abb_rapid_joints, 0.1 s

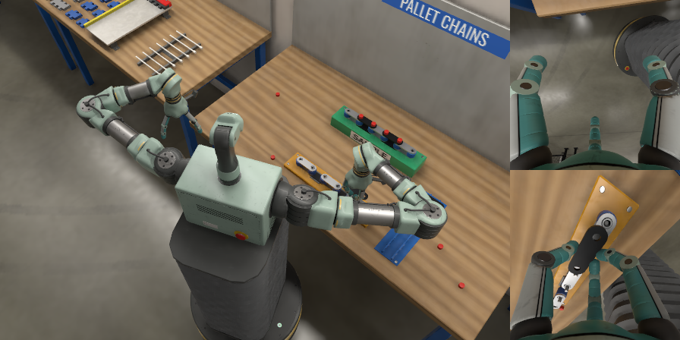R joints 75 81 -80 138 -130 107 47, 305 -357 919, 0 0 -100, -91 41 0, 23, tips 0 -36 151, 9 5 147, -10 5 148. L joints 104 78 -92 132 -121 119 -76, 331 360 1009, 0 0 -100, 0 -100 0, 142, tips 0 82 147, 71 -41 147, -71 -41 147. Torso joints 360. Base. Camera -574 -346 2294, 51 23 -83, 35 -94 -4
T_ROB_R: MoveAbsJ [74.9,81.1,-80.1,138.0,-129.6,107.1,46.9], vmax, fine, tool0;
T_ROB_R: g_MoveTo 22.6;
T_ROB_R: Set_thumb [0.0,-36.3,151.2];
T_ROB_R: Set_index [9.2,4.9,147.3];
T_ROB_R: Set_middle [-10.0,4.8,147.7];
T_ROB_L: MoveAbsJ [104.0,77.7,-92.1,131.6,-120.5,119.2,-76.0], vmax, fine, tool0;
T_ROB_L: g_MoveTo 142.1;
T_ROB_L: Set_thumb [0.0,82.0,146.6];
T_ROB_L: Set_index [71.1,-41.0,146.5];
T_ROB_L: Set_middle [-71.1,-41.0,146.5];
Set_torso [360.5];
Set_base [0.0,0.0,0.0];

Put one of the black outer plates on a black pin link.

T_ROB_R: MoveAbsJ [74.2,73.2,-79.4,143.0,-132.1,110.4,57.8], vmax, fine, tool0;
T_ROB_R: g_MoveTo 7.6;
T_ROB_R: Set_thumb [0.0,-29.5,150.0];
T_ROB_R: Set_index [9.1,0.0,146.1];
T_ROB_R: Set_middle [-10.6,0.4,146.6];
Set_base [-0.1,-0.1,0.0];
